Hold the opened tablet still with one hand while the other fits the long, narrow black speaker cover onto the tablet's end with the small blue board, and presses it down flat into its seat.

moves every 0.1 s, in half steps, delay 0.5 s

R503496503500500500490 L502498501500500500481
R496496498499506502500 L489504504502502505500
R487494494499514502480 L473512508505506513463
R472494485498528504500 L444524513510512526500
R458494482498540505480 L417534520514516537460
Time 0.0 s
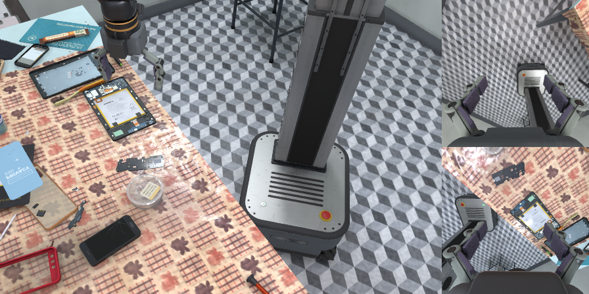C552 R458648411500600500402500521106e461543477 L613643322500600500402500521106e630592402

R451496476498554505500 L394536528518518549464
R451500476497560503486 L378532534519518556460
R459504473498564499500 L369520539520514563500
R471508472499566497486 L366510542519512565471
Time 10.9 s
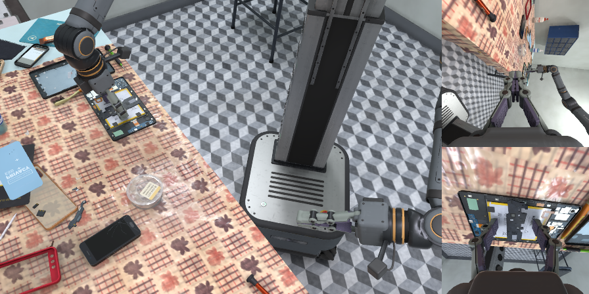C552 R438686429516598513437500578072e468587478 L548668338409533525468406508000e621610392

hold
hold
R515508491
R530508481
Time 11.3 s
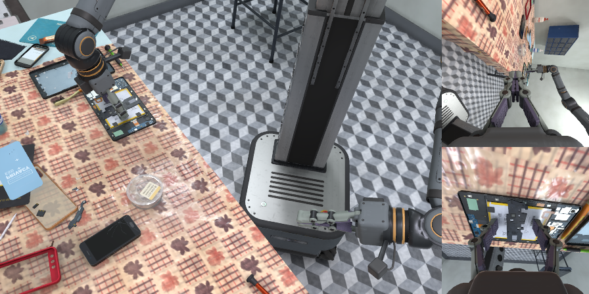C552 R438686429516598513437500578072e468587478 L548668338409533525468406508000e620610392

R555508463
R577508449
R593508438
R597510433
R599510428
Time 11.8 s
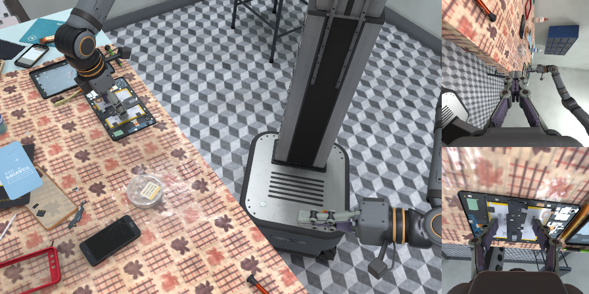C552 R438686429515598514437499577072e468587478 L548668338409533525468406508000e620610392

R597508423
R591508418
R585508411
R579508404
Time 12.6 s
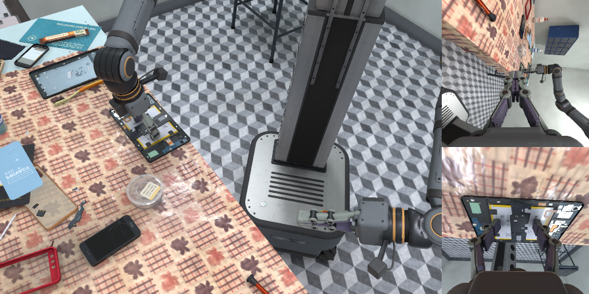C552 R464686408515598514437498577071e481605472 L548668338409533525468406508000e620610392

R572506401
R574506401
R574504401
R573504403
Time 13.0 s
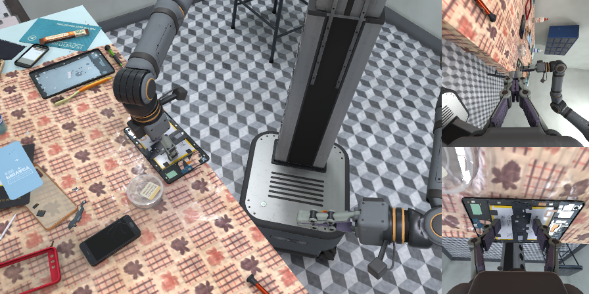C552 R477686390515598514437498577070e493616458 L548668338409533525468406508000e620610392

R573504403
R570506406
R567508407
R563508412
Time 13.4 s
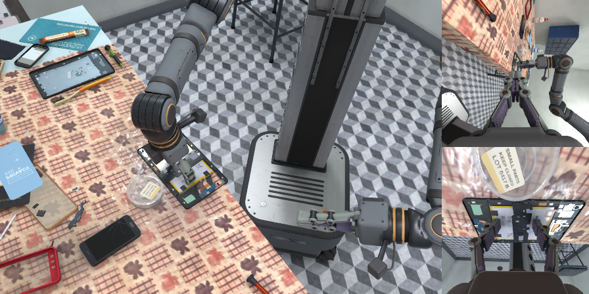C552 R486686375515598514437498578070e504619442 L548668338409533525468406508000e620610392

R560508419
R549508434
R536508453
R523508473
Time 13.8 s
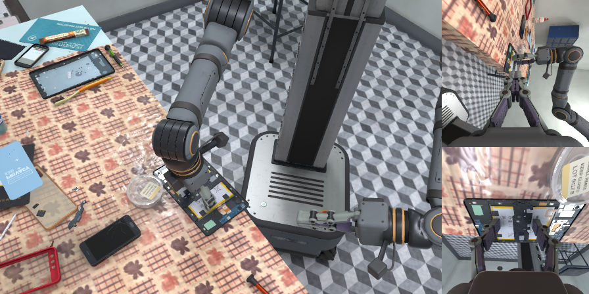C552 R497686359515598514437499578070e513617426 L548668338409533525468406508000e621610392

hold
hold
hold
hold
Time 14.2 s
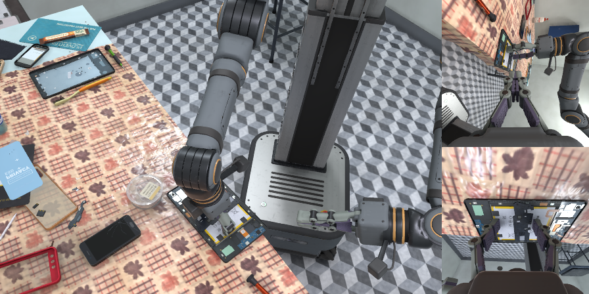C552 R506686346515598514437499578071e517610414 L548668338409533525468406508000e621610392

R504496502
R502486505498498499490
R498482510498494499500
R493484516498490499482
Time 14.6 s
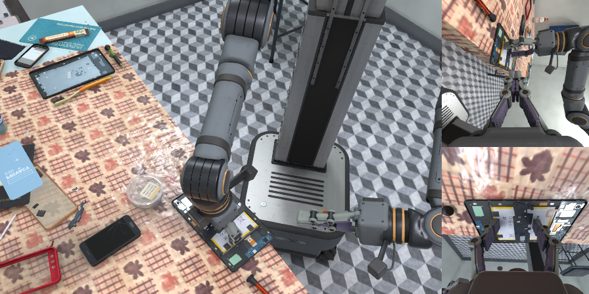C552 R508686343515598514437498578071e518609412 L548668338409533525468406508000e621610392

R489490521498488499500
R488496523500488500495
R492504518500490500500
R495510511
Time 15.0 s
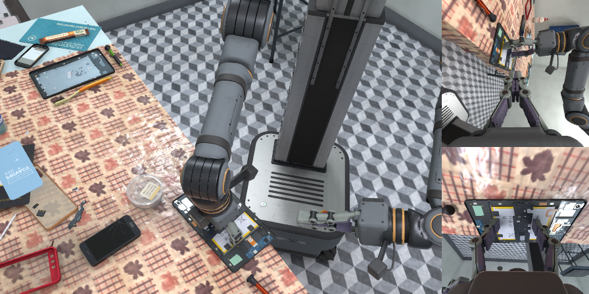C552 R508685343515598514436499577068e518611413 L548668338409533525468406508000e621610392

hold
hold
hold
R500502504500500500490
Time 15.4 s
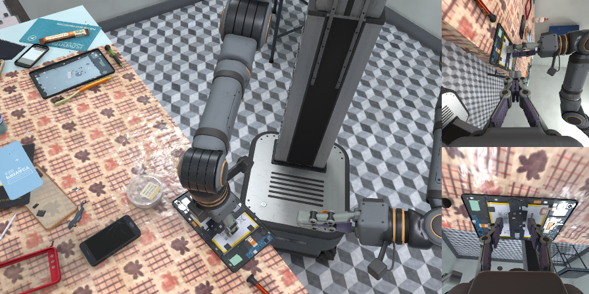C552 R506683346514598514431500573050e517612416 L548668338409533525468406508000e621610392

R500502504500500500490
R500502504500500500490
hold
R503502503500500500490
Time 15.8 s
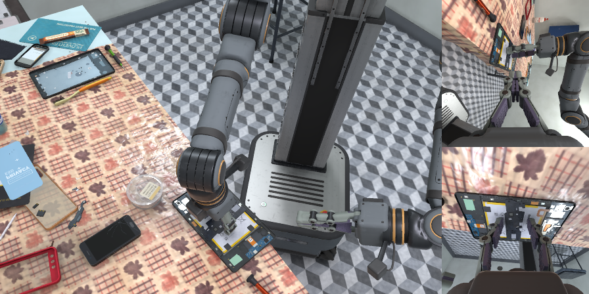C552 R506685347514598514430500572050e517613417 L548668338409533525468406508000e621610392

R503504503500500500490
R503504503500500500490
R503504503501500498490
R503504503
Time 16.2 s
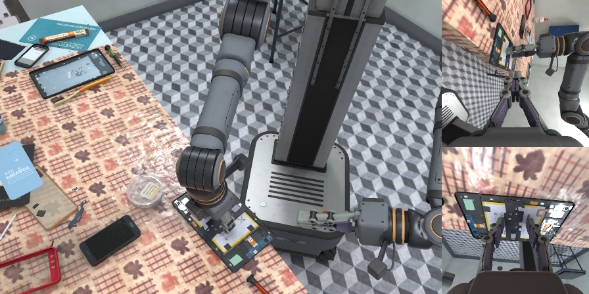C552 R506684347514598514430500572041e517613417 L548668338409533525468406508000e621610392

hold
hold
R503504503500500500500
hold
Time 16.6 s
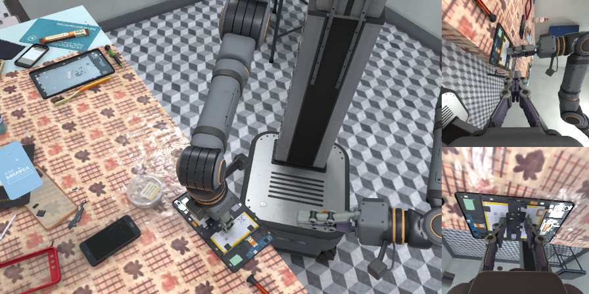C552 R506684347514598514430500571037e517613417 L548668338409533525468406508000e621610392

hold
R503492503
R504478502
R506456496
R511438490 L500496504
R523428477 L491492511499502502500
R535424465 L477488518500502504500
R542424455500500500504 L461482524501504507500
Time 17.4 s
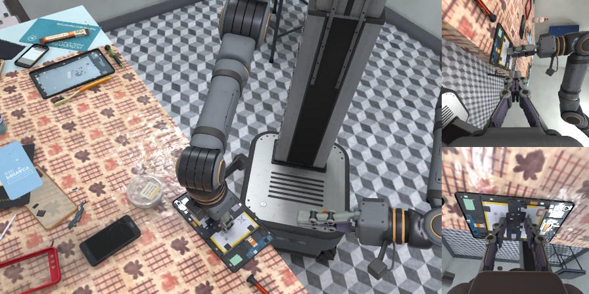C552 R506684347514598514430500571037e517613417 L548668338409533525468406508000e621610392

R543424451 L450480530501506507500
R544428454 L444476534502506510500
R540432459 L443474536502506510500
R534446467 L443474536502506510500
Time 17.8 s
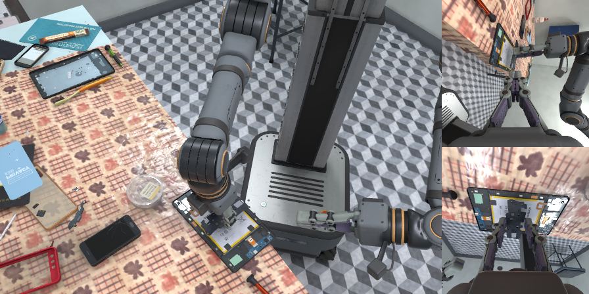C552 R509673344514598514430500571038e519612415 L546667339409533526469405508000e620610393

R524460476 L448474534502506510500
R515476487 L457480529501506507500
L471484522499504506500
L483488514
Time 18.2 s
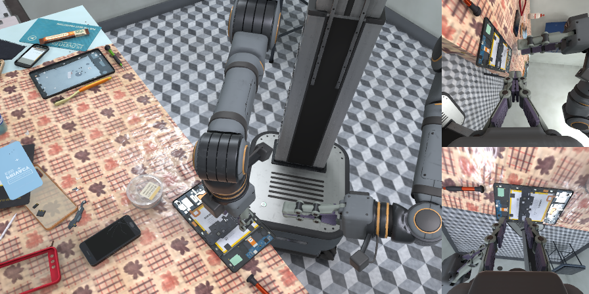C552 R515663336514598514430500572038e523607408 L538665343409529529473404508000e615610394

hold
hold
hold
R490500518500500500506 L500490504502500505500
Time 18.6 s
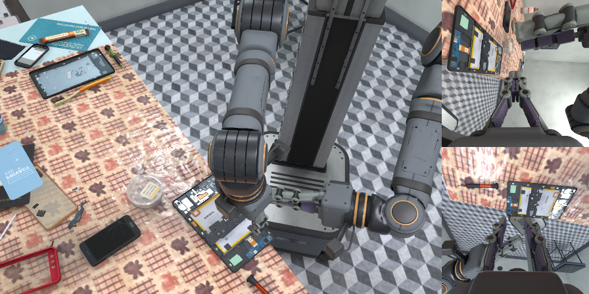C552 R518656332514598514430500572032e524604405 L530661348408524532478403508000e611609395

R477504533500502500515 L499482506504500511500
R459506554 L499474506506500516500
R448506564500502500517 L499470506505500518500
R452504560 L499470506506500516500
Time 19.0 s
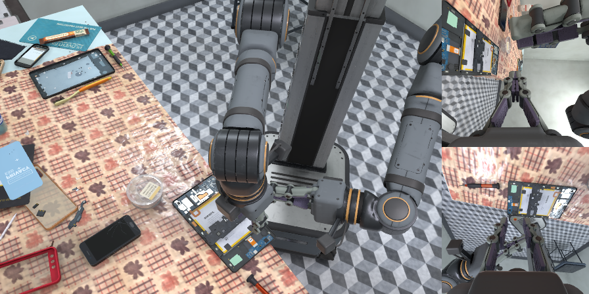C552 R519656332514598514430500572032e524604405 L528660349408523533479403508000e611609396

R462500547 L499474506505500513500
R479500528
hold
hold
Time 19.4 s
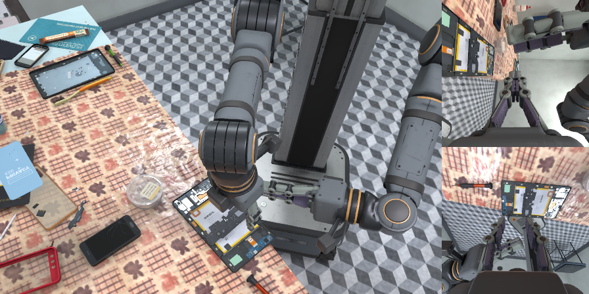C552 R513657339515598513431500572050e521609411 L527657349407515533486401506000e611608395

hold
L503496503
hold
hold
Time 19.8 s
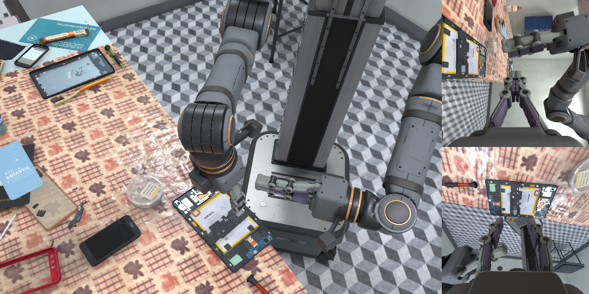C552 R508658345515598513431500572050e518612416 L527655349406509533492400503000e611608394

hold
L502496505
hold
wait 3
R501506503e500504496 L501506503e499500488
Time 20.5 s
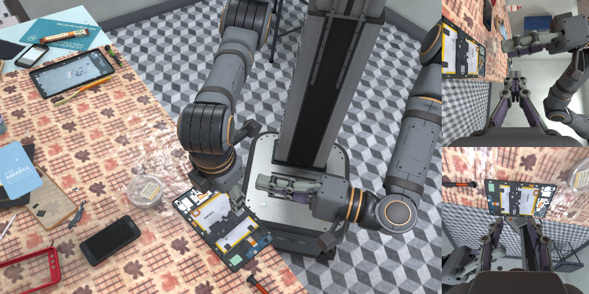C552 R508658345515598514431500572050e518612416 L527655350406509533492400503000e611608394

R501520503e500520496 L501520503e499514488
R501540503e500536496 L503540503e498526484
R501556503e500546496 L504556502e499526473
R502558501e500548496 L504556502e499532478
R502552501e500548496 L502550501e499536482
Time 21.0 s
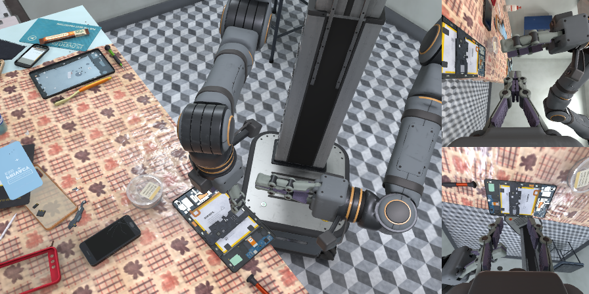C552 R508658345515598514431500572050e518612416 L527655350406509533492400503000e611609395

R502548501500500500500e500548496 L501548503e499542488
R503548503e500548496 L503548503e500546491
R501550503e500550496 L503548503e499548493
R502548501e500550496 L503546503e501552498
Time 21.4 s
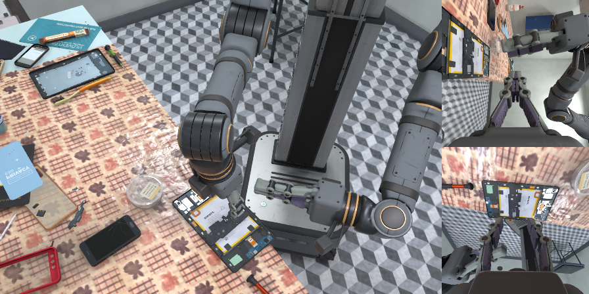C552 R508665345515598514431500572050e518619416 L527662350406509534492400503000e611613392

R502540501e500548496 L503538503e501562512
R502524501e498538495 L503522503e502556516
Le501534512
R501500503
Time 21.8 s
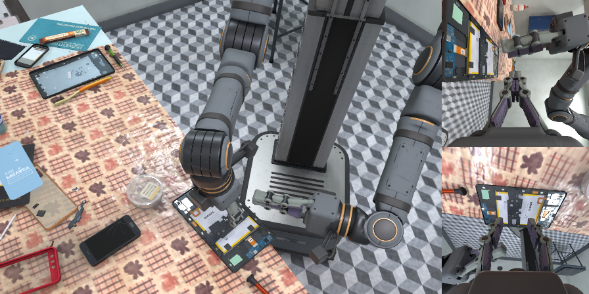C552 R508674345515598514431500572050e518628416 L527671350406509534492400503000e611621391

L502498505
hold
hold
hold
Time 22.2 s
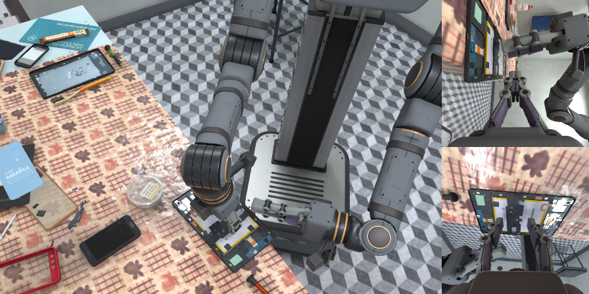C552 R508680345515598514431500572050e518635416 L527677349406509534492400503000e611630394

R501510503500500500503
R501520503
R501526503
R502524501
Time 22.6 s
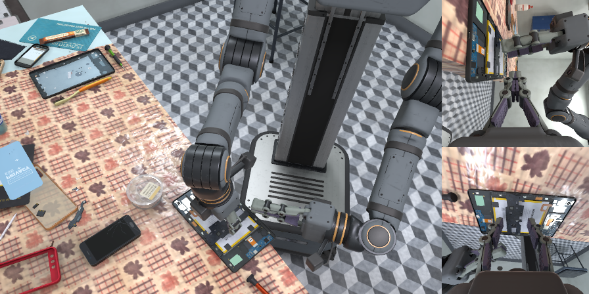C552 R508680345515598514431500572050e518635416 L527677350406509533492400503000e611630394

R502516501500500500496
hold
R501502503499500502494
hold
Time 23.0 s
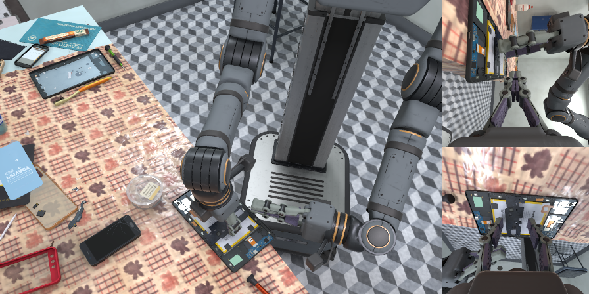C552 R508683345515598514431500572053e518635416 L527677350406509533492400503000e611630394

R501504503500500500500
R501504503500500500490
R501504503500500500490
R503504503500500500490
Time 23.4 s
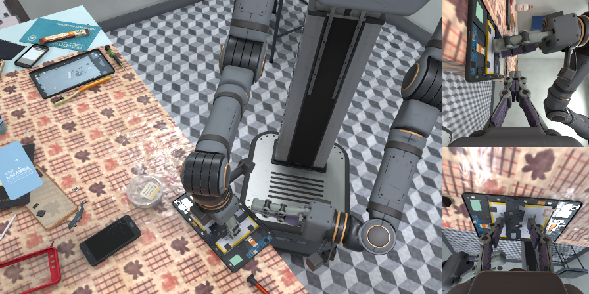C552 R508685345515598514431500572049e518635416 L527677350406509533492400503000e611630394

R503504503500500500490
hold
hold
hold
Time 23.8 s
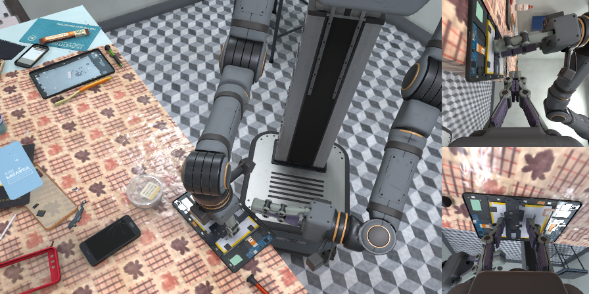C552 R508684345514598514431500572040e518635416 L527677350406509533492400503000e611630394

R503506503501500498504
hold
hold
hold
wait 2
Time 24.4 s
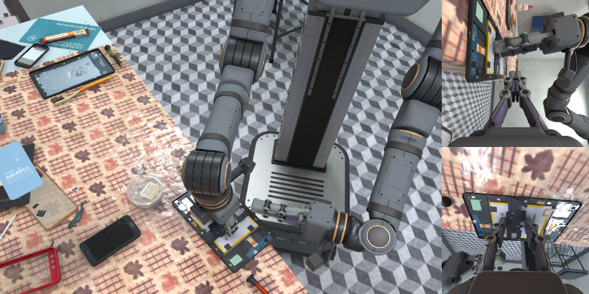C552 R508684345515598514431500572037e518635416 L527677350406509533492400503000e611630394

R504492502
R508482497
R525476478
R540478459
R554486447499498502500
R559494445499498502500
R551500454 L504508502499500497500
R536504468 L504518502497498492500
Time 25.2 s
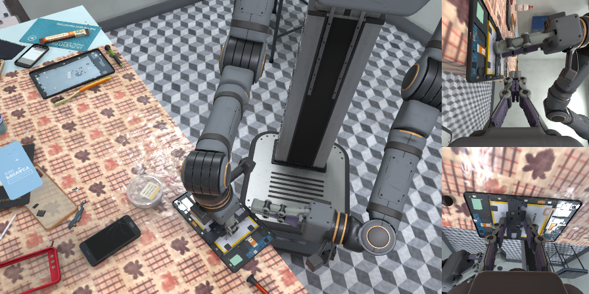C552 R509683344515598514431500572037e518634415 L527677350406509533492400503000e611630394

R520504485 L505526502495496487500
R509502495 L505528502494496484500
L505526504
L505520504497498492500
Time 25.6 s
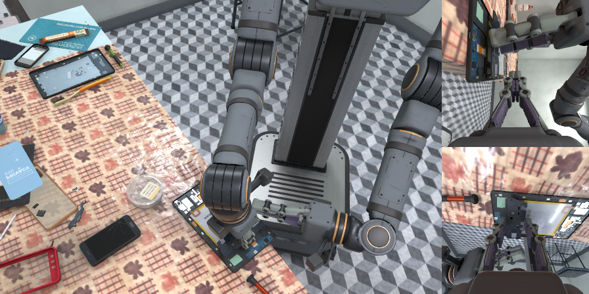C552 R518682335514598515430499572037e524629407 L527678350406509533492400503000e611630394

L505516502497498492500
L505512502
L504510502498498495500
L503510503498498495500
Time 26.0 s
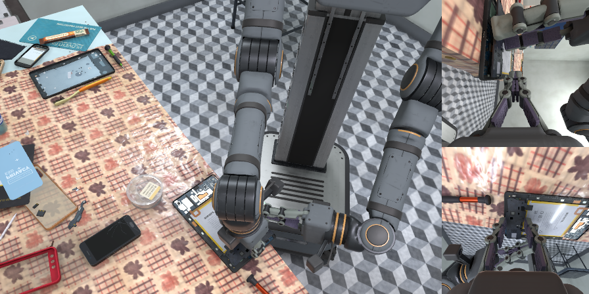C552 R520682333514598514430500572037e525627405 L528683350407517532484401506000e611632395

L503506503
L503504503
hold
hold
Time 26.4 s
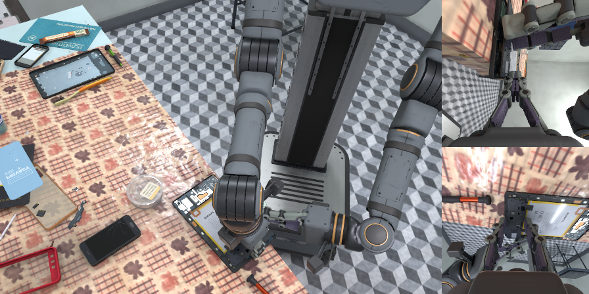C552 R520682333514598514430500572037e525627405 L528685350407520530481402507000e611632396

R500498500
hold
R500500500500498500500
R501500498500496500500
R499502497500494500500
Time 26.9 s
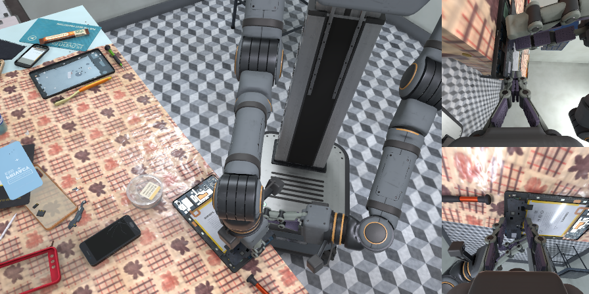C552 R520682333514598514430500572037e525627405 L528686350407522530480402507000e611632396

R499502497500494500500
hold
R500502500
R500502500500498500500
hold
R501500503
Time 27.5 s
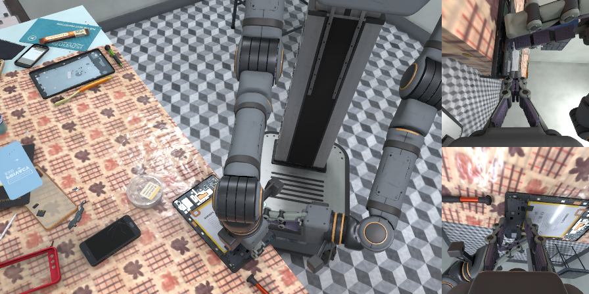C552 R520683332514598515429500570037e525626404 L528686350407522530480402507000e611632396

R501498503
hold
hold
R502496501
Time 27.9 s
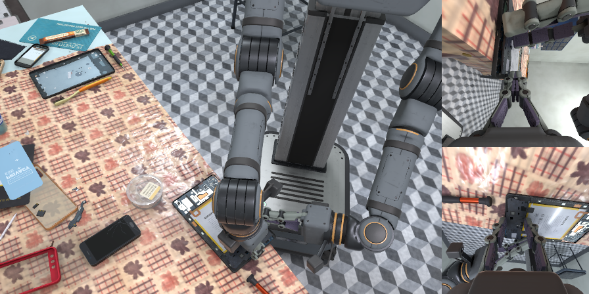C552 R520684332514598515428500569037e525626404 L528686350407522530480402507000e611632396

R504494502
R504498502
R501502503
hold
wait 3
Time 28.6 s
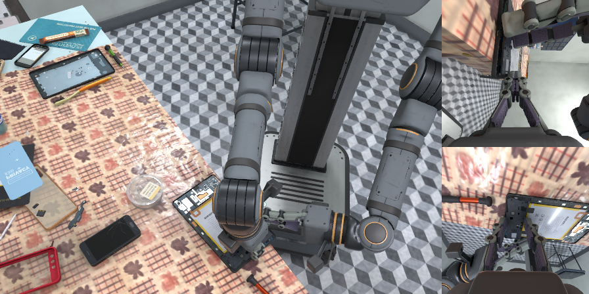C552 R520683332514598515427500569037e525626404 L528686350407522530480402507000e611632396

hold
R502498501501502498500
hold
R502500501
hold
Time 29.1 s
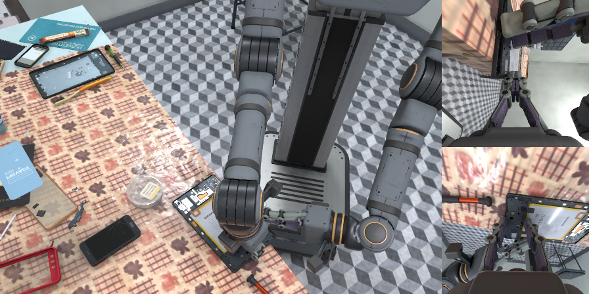C552 R520684332514598515427500569037e525626404 L528686350407522530480402507000e611632396

R502502501
R502500501500500500514
R502500501500500500506
hold
hold
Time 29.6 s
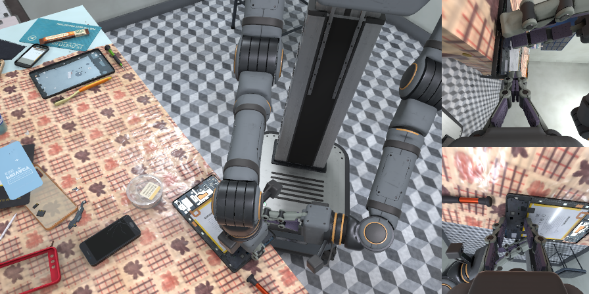C552 R520684332515598515428500569037e525625404 L528686350407522530480402507000e611632396

R499496502
R499490502
R501486503500500500480
R508488508
R512492512500500500471
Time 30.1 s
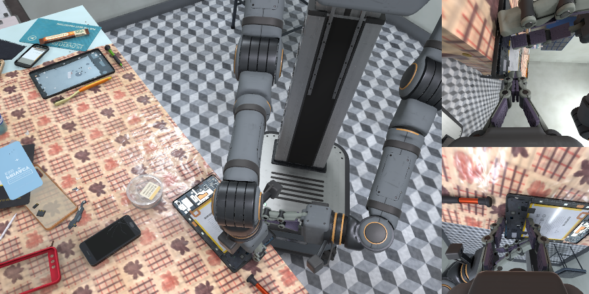C552 R520684332515598516428500569043e525625404 L528686350407522530480402507000e611632396

R516498514
R516500514
hold
hold
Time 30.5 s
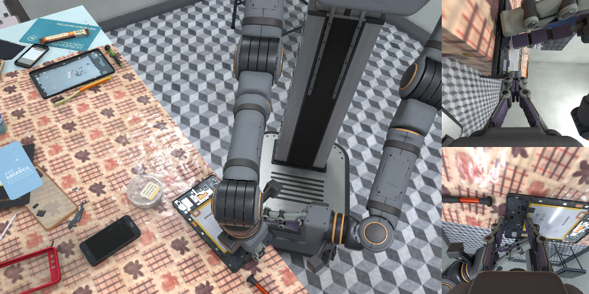C552 R520683332515598515428500569027e525626404 L528686350407522530480402507000e611632396

R503498503
hold
hold
hold
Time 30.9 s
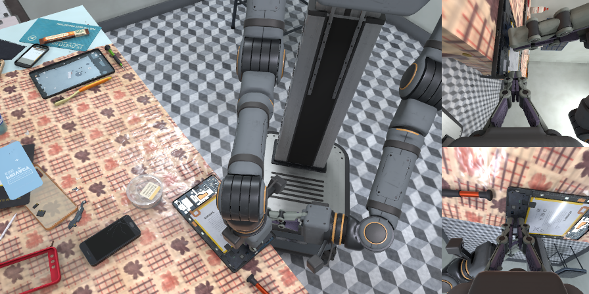C552 R522683334515598515428500569007e527628406 L528686350407522530480402507000e611632396

R500504500
R500510500
R500512500
R502512501
R502510501
R501512503
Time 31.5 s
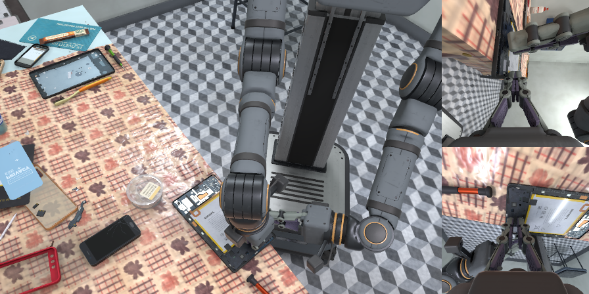C552 R523683334515598515428500569007e527628406 L528686350407522530480402507000e611632396

hold
hold
hold
R501508503 L503500503
